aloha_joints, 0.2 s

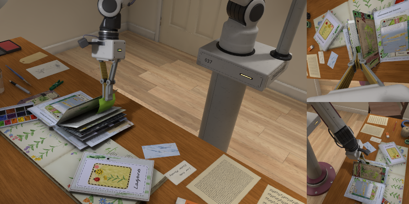R joints 20 45 86 30 42 -41, 646 -130 105, 28 26 -92, 3 -96 -26, 0. Camera 1195 472 650, -66 -50 -57, -64 76 8
[0.353, 0.794, 1.499, 0.529, 0.740, -0.721, 0.00]

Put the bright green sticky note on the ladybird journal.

[0.319, 0.738, 1.527, 0.533, 0.755, -0.651, 0.00]
